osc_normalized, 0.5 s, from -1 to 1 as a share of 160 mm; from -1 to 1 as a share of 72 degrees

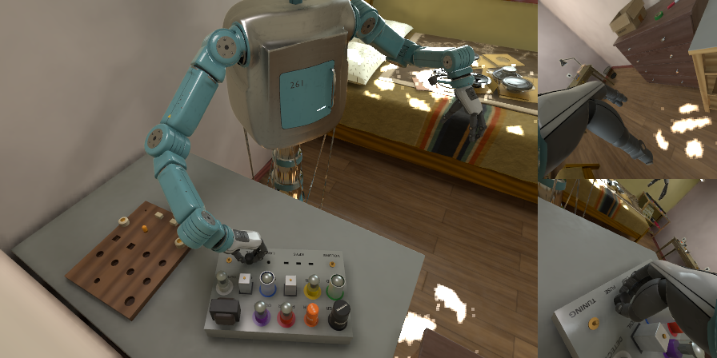R 426 -373 78, 0 -1 -100, 19 98 -1, 16, tips 15 32 123, 24 63 124, 6 62 125. L 397 423 205, 0 0 -100, -100 0 0, 96, tips 15 12 123, 21 -106 124, 4 -106 125. Base. Camera 862 -517 816, -64 32 -70, 47 88 -3

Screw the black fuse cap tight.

[-0.009, 0.009, -0.001, -0.003, 0.002, -0.739, 0.97, -0.007, -0.054, 0.029, 0.004, 0.017, 0.011, 0.001, 0.021, 0.014, 0.000, 0.000, 0.000, 0.000, 0.000, 0.000, -1.00, 0.000, 0.000, 0.000, 0.000, 0.000, 0.000, 0.000, 0.000, 0.000, 0.000, 0.000, 0.000]
